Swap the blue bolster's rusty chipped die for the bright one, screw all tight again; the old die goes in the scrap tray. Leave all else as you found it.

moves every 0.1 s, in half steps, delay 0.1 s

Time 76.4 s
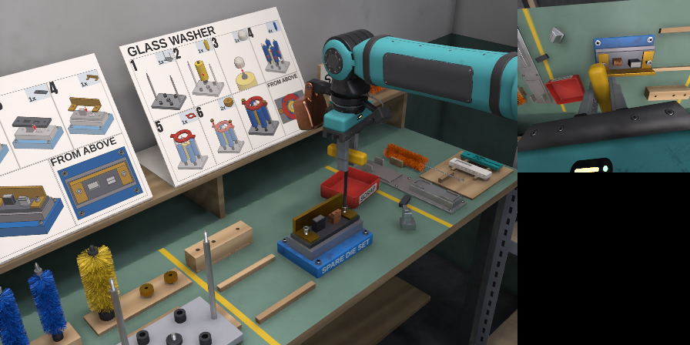C530 R540646499501600500445501416019

R501498497498372501500
R500498498500372500500
R500498498500374500500
R500498498500374500500
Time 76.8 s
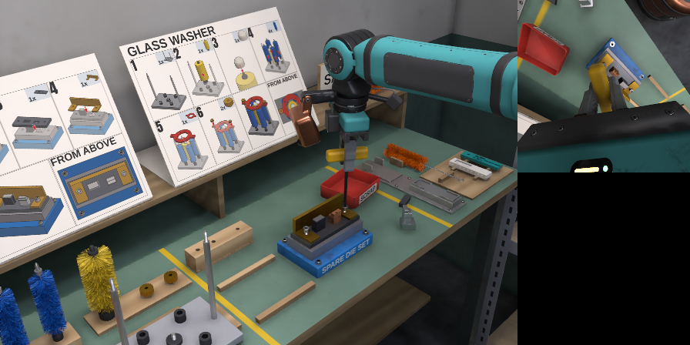C530 R540646499500600500514500401019

R501498498498374499500
R501498498500374500500
R500498500500374500500
R500498500500372500500
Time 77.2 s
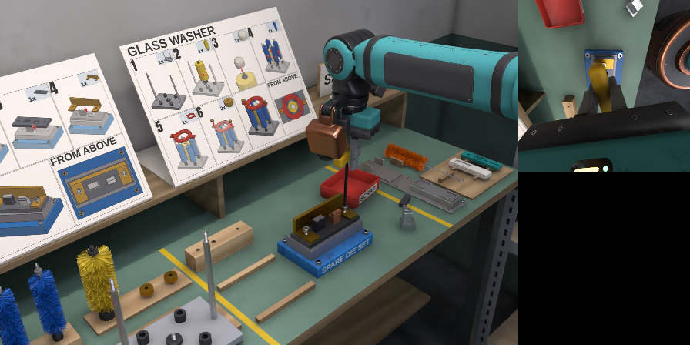C530 R540646499500600501587500451019

R499498498500380500500
R500492498500420500500
R500484498500474500500
R500484498500540500500
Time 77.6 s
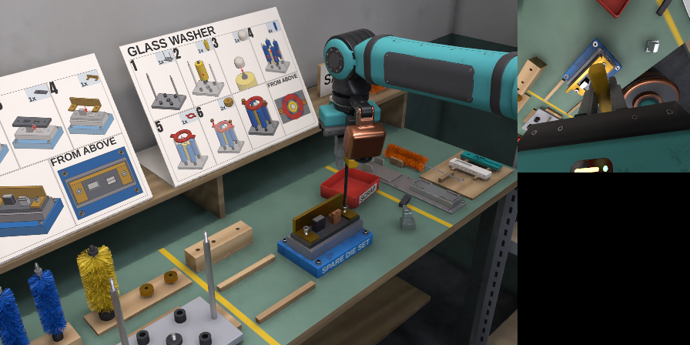C530 R540646499500600500598500522019

R500490498500590500500
R502496498500618500500
R502496498500626500500
R502496498500628502500
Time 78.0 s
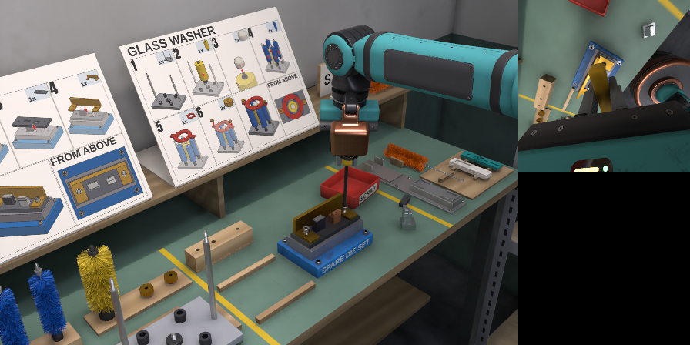C530 R540645499500600500598500479019

R501496497501628502500
R500498497500628500500
R501498499500626500500
R501498498500626500500
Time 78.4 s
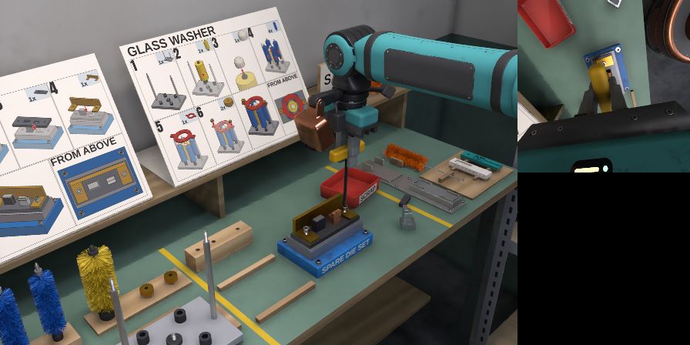C530 R540644499500600500550500414019

R501496496502626501500
R500496496500628502500
R502498498500628502500
R502498499500628500500
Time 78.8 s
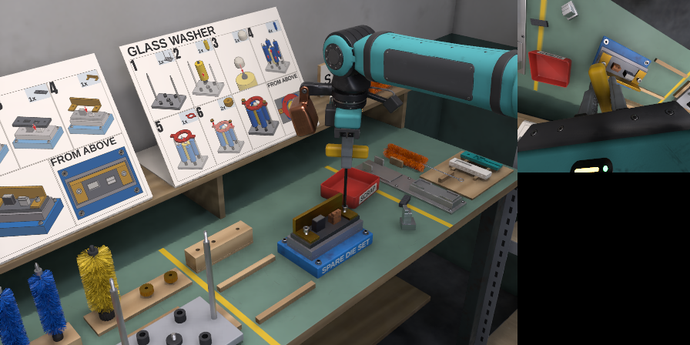C530 R540644499500600500471500404019

R502498499500626500500
R500496497500626500500
R500496497500626500500
R501496498501628498500
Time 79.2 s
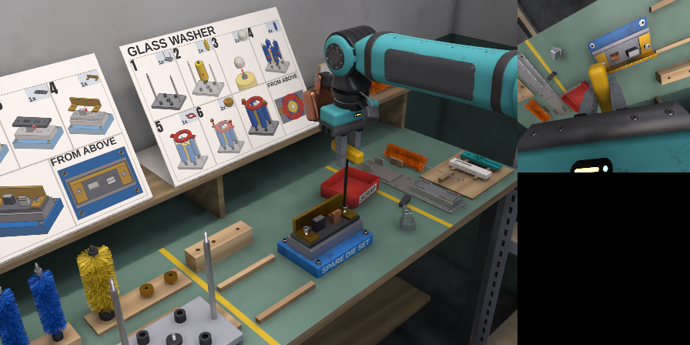C530 R540645499499600500410499456019

R500498498500628498500
R500498498500628500500
R500498498500626500500
R500496500500626500500
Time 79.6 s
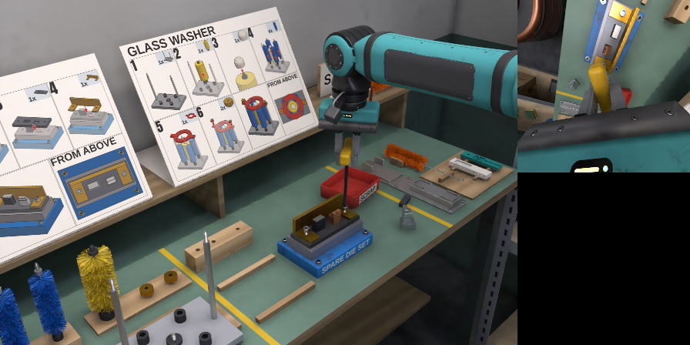C530 R540645499500600500404500527019

R500498500500626500500
R501498499500628500500
R501500498500628500500
R501500498500628500500
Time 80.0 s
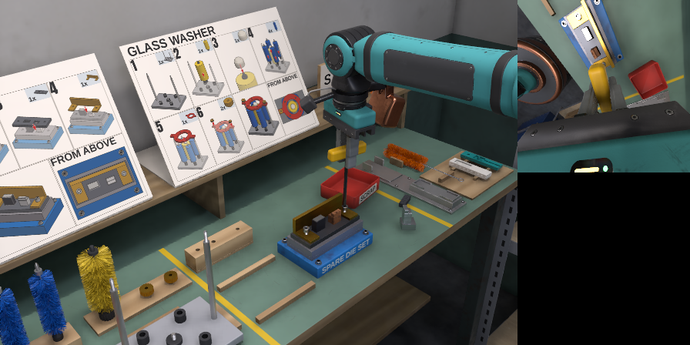C530 R540645499500600501463499593019

R500500498500618502500
R502504498498576500500
R502508500
R502508499500504500500
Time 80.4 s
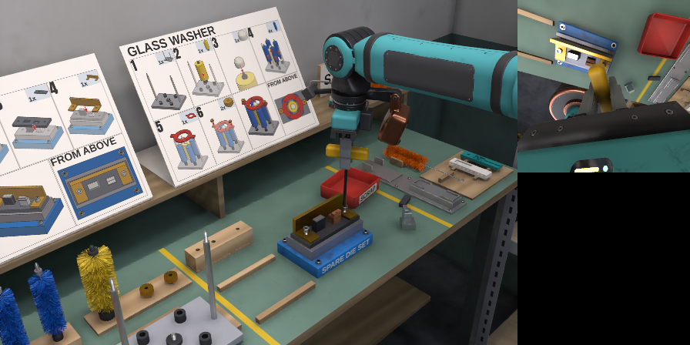C530 R540645499500600501534499594019

hold
R501500497
hold
hold
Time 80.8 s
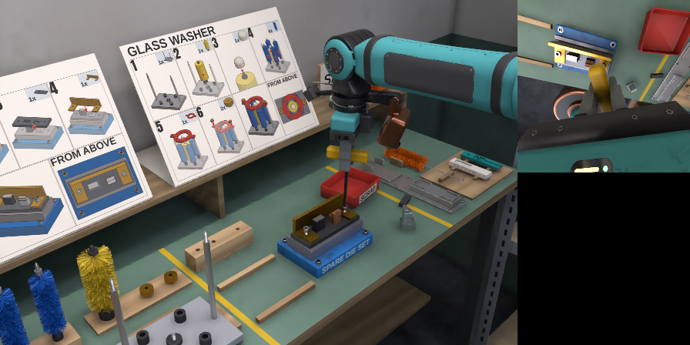C530 R540646499500600501536499593019

R502500499498456501500
R501500497500414500500
R499498498500386500500
R500498498502382500500
